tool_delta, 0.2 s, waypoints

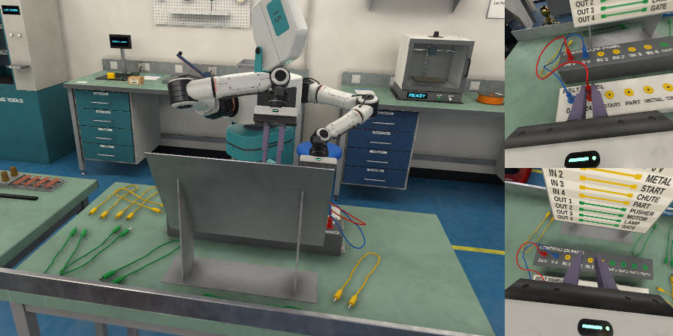R 69 462 1133, -8 86 -50, -98 1 17, 30. L 227 640 1230, -14 61 -78, -99 -1 17, 12. Base. Camera 725, 1 39 92, 100 -3 0

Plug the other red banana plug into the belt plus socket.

R500500500500500500500 L488500509500500500488 B500500500
